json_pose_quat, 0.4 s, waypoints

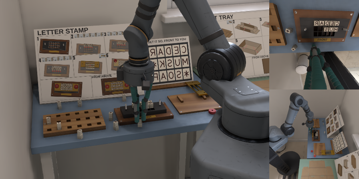R 448 -158 39, 0 0 -100, -10 -99 0, 13. Base. Camera -56 813 658, 43 -80 -43, -89 -46 -2
{"arm": {"position": [0.448, -0.158, 0.039], "rotation": [0.001, 0.999, -0.052, 0.002], "gripper": 0.013}, "base": [0.000, 0.000, 0.000]}

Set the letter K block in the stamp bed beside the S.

{"arm": {"position": [0.451, -0.163, 0.087], "rotation": [-0.002, 0.985, 0.171, 0.004], "gripper": 0.000}}
